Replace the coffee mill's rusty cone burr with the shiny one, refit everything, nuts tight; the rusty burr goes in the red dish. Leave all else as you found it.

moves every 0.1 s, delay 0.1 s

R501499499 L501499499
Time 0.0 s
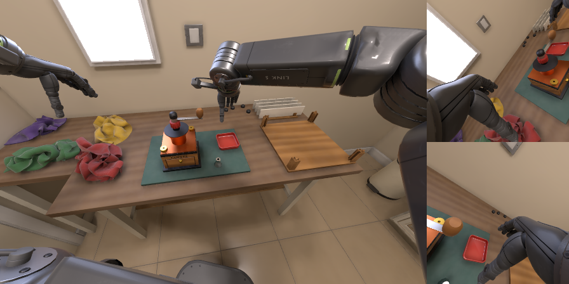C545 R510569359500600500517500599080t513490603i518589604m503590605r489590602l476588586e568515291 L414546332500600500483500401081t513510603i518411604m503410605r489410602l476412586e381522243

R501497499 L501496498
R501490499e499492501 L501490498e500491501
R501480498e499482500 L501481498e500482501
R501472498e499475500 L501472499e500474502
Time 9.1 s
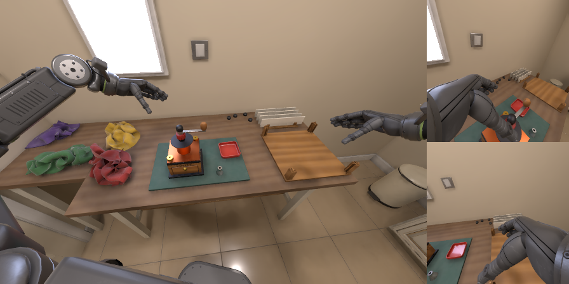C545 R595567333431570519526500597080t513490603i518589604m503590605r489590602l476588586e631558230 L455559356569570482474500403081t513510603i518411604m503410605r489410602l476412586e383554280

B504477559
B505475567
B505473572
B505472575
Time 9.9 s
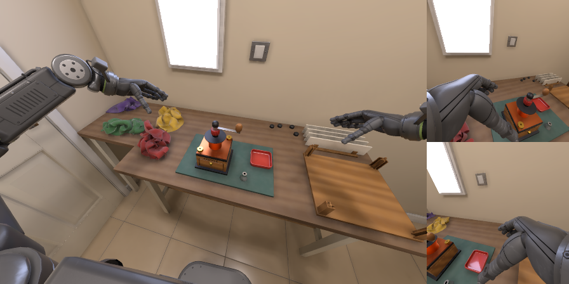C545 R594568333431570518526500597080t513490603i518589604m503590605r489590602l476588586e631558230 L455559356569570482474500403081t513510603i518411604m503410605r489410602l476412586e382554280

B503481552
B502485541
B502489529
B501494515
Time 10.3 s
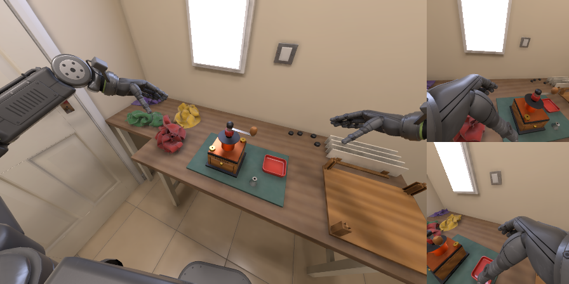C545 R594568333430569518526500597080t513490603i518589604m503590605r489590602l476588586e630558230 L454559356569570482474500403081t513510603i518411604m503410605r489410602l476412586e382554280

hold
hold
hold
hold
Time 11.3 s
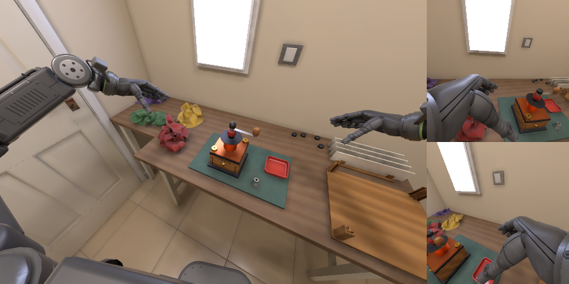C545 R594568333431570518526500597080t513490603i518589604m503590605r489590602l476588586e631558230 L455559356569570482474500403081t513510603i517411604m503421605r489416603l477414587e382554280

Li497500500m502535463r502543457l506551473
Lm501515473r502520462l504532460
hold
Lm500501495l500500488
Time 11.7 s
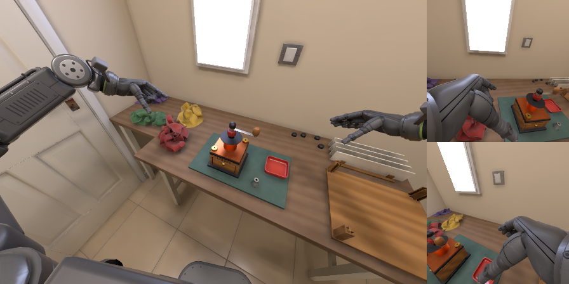C545 R594568333431570518526500597080t513490603i518589604m503590605r489590602l476588586e631558230 L455559356569570482474500403061t513511603i513411604m505463567r491467561l482468558e382554280

Lm500500496r500500498l500500496
Rm500498500 Lr500500498
Ri498500500m500484499r500491501l500498501
Ri497500500m500463488r500464495l502480506
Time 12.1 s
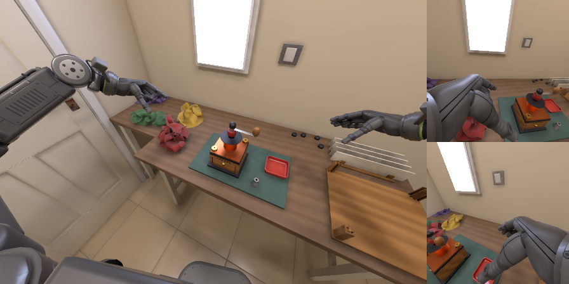C545 R594568333431570518526500597080t513490603i518589604m503588605r489590602l476588586e631558230 L455559356569570482474500403061t513511603i513412604m505463562r492467557l482468551e382554280

Ri496500500m501454468r502446473l505455497 Lr500499499
Ri497500500m502465463r502457456l506449473
Rm501485474r502481461l504468460
Rl501490469
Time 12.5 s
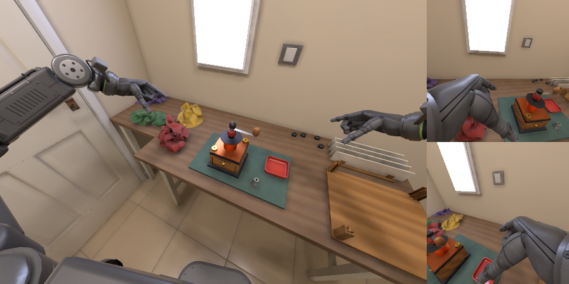C545 R594568333431570518526500597061t513490603i513589604m505538572r491534568l482535573e631558230 L455559356569570482474500403061t513511603i513412604m505463562r492467556l482468550e382554280

Rm500499494l500500488
Ri500499500r500500497l500500496 Li500501500
R493501500501501501500t500506501i500494501 L506502501500501499500t500494501i500506501
R482503503501503503500t500511501i500489501r500500499 L517506504499503497500t500489501i500511501
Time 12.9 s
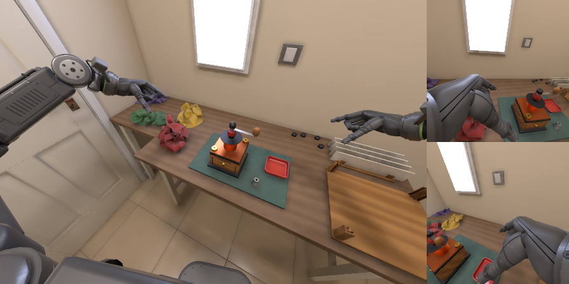C545 R594568333431569519526500597059t513490603i513586605m505536563r492534556l482532551e631558230 L455559356569570482474500403059t513510603i513414605m505463562r492466556l482468550e382554280

R469506506502505505500t500512501i500489500 L529511508497505494500t500488501i500511500
R459508509503506507500t500513500 L539515512496506492500t500487500
R450510511504507509500t500512500i500492499 L548518515496507490500t500488500i500508499
R441511512504508511500t500504500i500499500 L557521517496508489500t500496500i500501500
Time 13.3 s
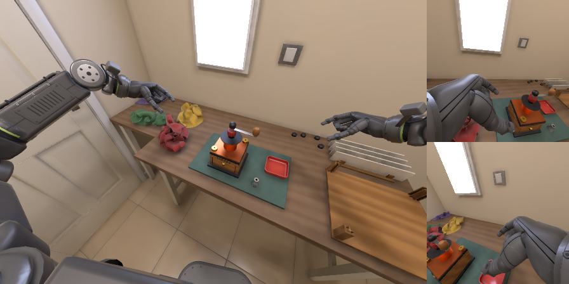C545 R584570336428565524532500595037t513505605i513573606m505536563r492534555l482532550e630561233 L465563359573564475469499405038t513495605i513427606m505463562r492466556l482468550e388558288

R439511512505509512500t500513499i500486499m500500498r500500499l501501499 L562523518495509487500t500487499i500514499m500500499r500500498l500499499
R441511512505509511500t500501500i500497500m500500499r500501500l501501500 L564525519495509487500t500499500i500503500m501500500r500500499e544525540
R448512512505507511500t500503500i500496500 L562524517495509487500t500497500i500504500e546524536
R456514511505505511500t501511498i501488498l500500499 L558522515496508488500t501489498i501512498
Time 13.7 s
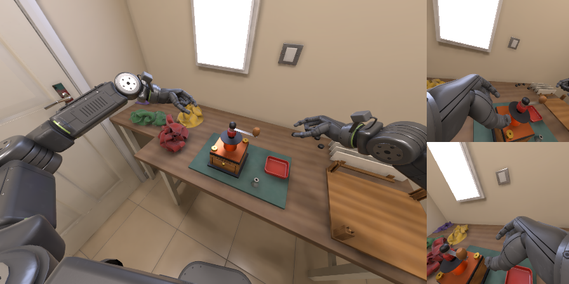C545 R563574340423554535541500591025t513513604i513565605m505536562r492534555l482533550e627569243 L486570365578551463458499409025t513487604i513435605m505463562r492466555l482467549e402566302

R466516510505503511500t500501500i499500500m500500501l500499500 L550521509495508488500t500499500i499500500m500500501l500500501
R473517509505502510500i499503500r500499500 L542520503494508488500i499497500
R480515508504501509500 L534519497493507488500
R484513506504500507500 L527518494493506488500
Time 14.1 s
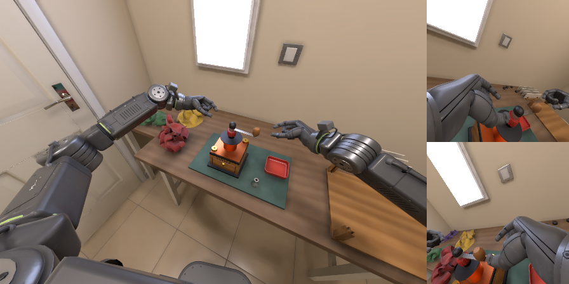C545 R551579344419542540544500590022t513515604i513564605m505536562r492534555l482532550e622580249 L503577368579537452448499414023t513485604i513436605m506463563r492466555l482467550e415574308

R489509504503500505500l500501500 L521515493494505490500
L516512492495505491500
L511508493
L505504496498502497500
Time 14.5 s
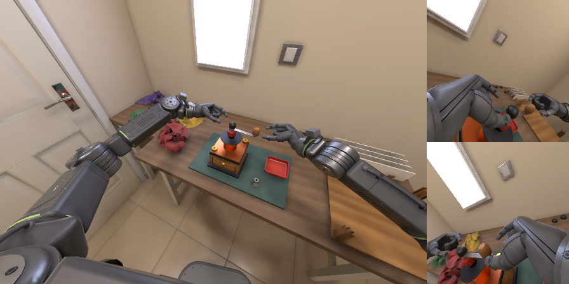C545 R547582346416536541544500590024t513514604i513565605m505536563r492533555l482533550e620584250 L510582366580524444443500418024t513486604i512435605m506463563r492466555l482467550e421581309

hold
hold
hold
hold
hold
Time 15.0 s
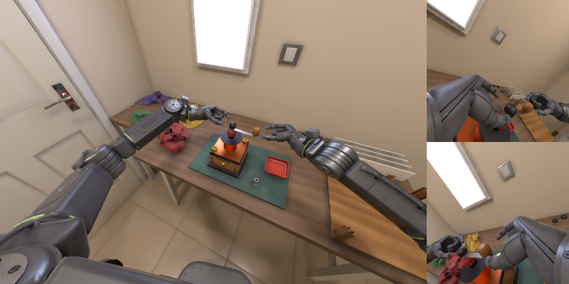C545 R548582346416536541544500590024t513514604i513565605m505536563r492533555l482533550e620584250 L511583366579522443442500419024t513486604i512435605m506463563r492466555l482467550e422581309

L499500499
hold
hold
L499499499
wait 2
R493502502 L506501495
R486505505 L512503490
R481508508500499500500 L518505485
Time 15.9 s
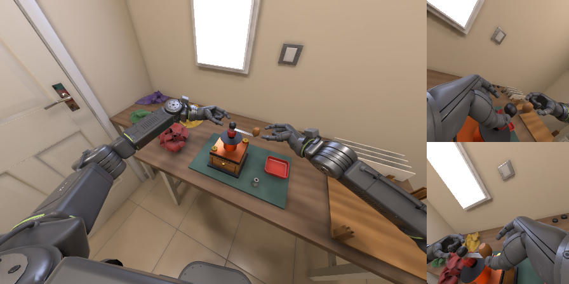C545 R546583347416536541544500590024t513514604i513565605m505536563r492533555l482533550e619586251 L513584365579522443442500419025t513486604i512435605m506463563r492466555l482467550e422582309

R480508508e487510517 L521505483e502503500
R482507506 L519504485
R487505504 L514503488
R493503502 L508501493e506509498
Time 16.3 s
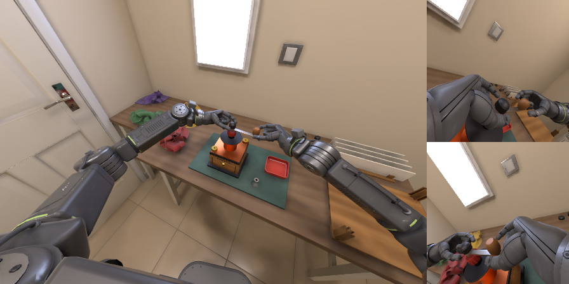C545 R540585349416536541543500590024t513514604i513565605m505536563r492533555l482533550e615589256 L519585360579522443442500419025t513486604i512435605m506463563r492466555l482467550e422583309

Le509515496
L501500498e512520494
R499499498t500504500i500496500 Lt500495500i500504500e512520494
Rt501509499i501492499m500500499 L500500498i500505500
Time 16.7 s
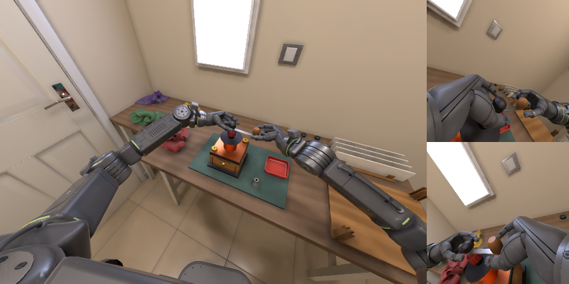C545 R539586350416536541543500590023t513514604i513564605m505536563r492533555l482533550e614589256 L520585359579522443442500419023t513485604i512436605m506463563r492466555l482467550e425589307

R499499497t500501500i500499500m501500500 L500500498t500495500i500505500e507510497
R499499497t500504500i500496500 L501500497t500496500i500505500
Rt501517496i502483496m500500498r500501498l500500498 L502500497t500496500i500505500
R499500498t500502500i500498500m499500500r500501500l500499500 Lt500496500i500505500
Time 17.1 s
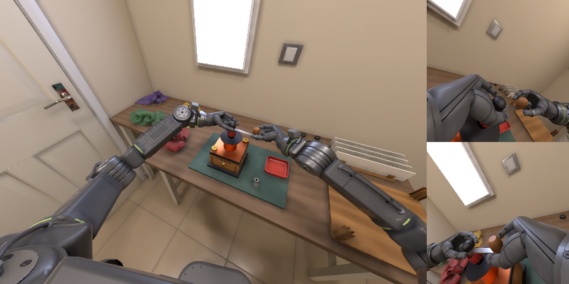C545 R539585349416536541543500590011t513523604i513556605m506536562r492534555l482533550e614589256 L520586359579522443442500419014t513480604i512442605m506463563r492466555l482467550e427591306

Rt499495501i499505501r500500501 L502500498t500496500i500505500
Rt499492501i499507501m500500501l500500501 Lt500496500i501505500
Rt499495500 L501500498t500496500i501505500
Rt500499500i500501500 Lt499501500
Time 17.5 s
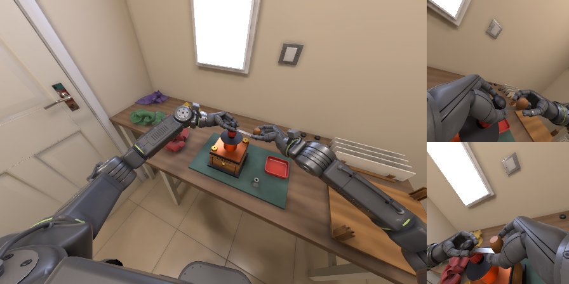C545 R539586349416536541543500590018t512517605i513561605m505536562r492534556l482533550e614590256 L521586358579522443442500419009t513476605i513447606m506463563r492466555l482467550e427591306

Lt501486496i502513495m500500499l501500499
Lt503470486i505528485m500500497r500500498l501500498
L500499498500497500500t506458474i509538473
L499499499500491500500t506460475i508535475m500500498r500500497l500500498
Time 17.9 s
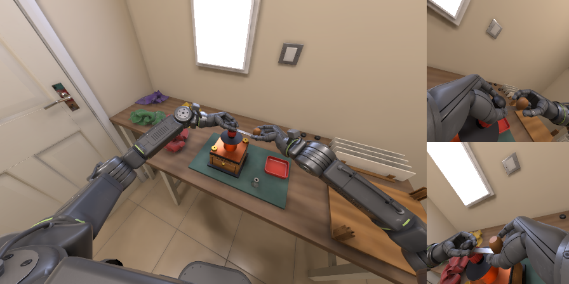C545 R539586349416536541543500590018t512518605i513561605m505536562r492534556l482533550e614590256 L521586358580522444443500418003t514473603i514453603m506462559r492466554l482467549e427591306

L499499499500484500500i507533477m500500498l500500498
L499499499500481500500t504463477m500500498r500500498
L499498498500479500500m500500499r500500498l501500498
L499499499500479500500
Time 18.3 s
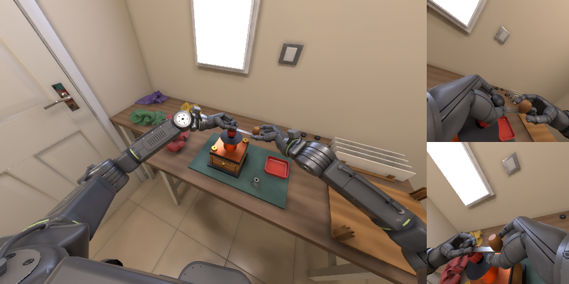C545 R539586349416536541543500590018t512518605i513561605m505536562r492534556l482533550e614590256 L522586359589523461460499408002t514471602i514453603m505459556r492467551l482467547e420591303

L499499498500479500500m500501499r500500498l500500498
Ri500499500 L499499497501480499500
L500498496501481499500
Ri500497500 L500498497500480499500m500502500r500499498l500499498
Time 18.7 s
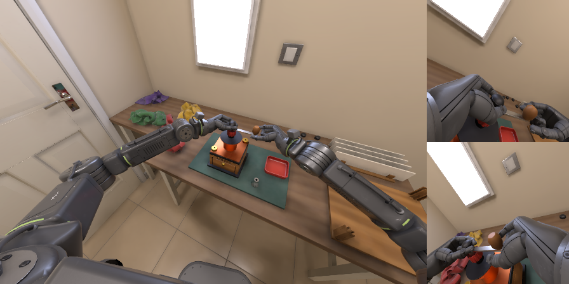C545 R539586349416536541543500590019t512518605i513564606m505536562r492534556l482533550e614590256 L522586359596523483483500401002t514471602i514454603m505459555r492467549l482467545e414588302

Ri500495499 L500498500500478499500
L499498501500477499500e527544479
Ri500493499 L499498501500477499500
Ri500493499 L499499501500477500500t506464478i507530479r500499500l500499500
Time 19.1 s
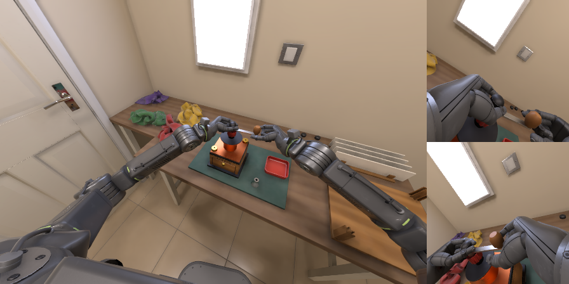C545 R539586349416536541543500590019t512518605i512564605m505536562r492534556l482533550e614590256 L522586359597522507507500400002t513471603i514455603m505459554r492466548l482466543e421603295

R499499498i501492499 L499499501500477500500
L499499501500477500500
L499499500499479500500
Lm500502500r499499499
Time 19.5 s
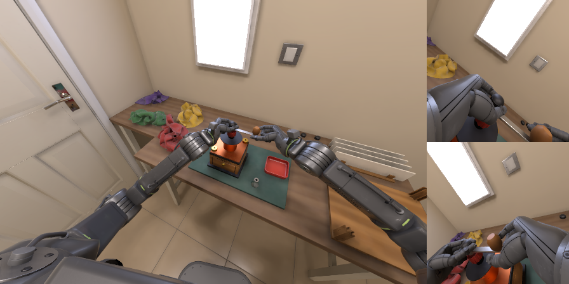C545 R539586349416536541543500590016t512518605i513557605m505536562r492534556l482533550e614590256 L522586361593522531532501405001t514471602i514455603m505459554r492465548l482465543e433613289

Ri500499500 L499500499499493500500
Ri500500501
Ri500501501
Ri500501500
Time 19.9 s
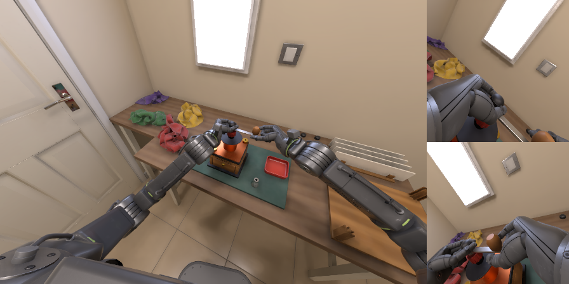C545 R539586349416536541543500590016t512518605i513558606m505536562r492534556l482533550e614590256 L522586361591522536537500407001t514471602i514455603m505459554r491464547l481465543e436615287

Ri500502500
Lt504468482i506526483m500501500
Lt501485495i502512495
L499499498t500501500i500500501m500500501
Lt500501500i500499500
L498498497t501501499
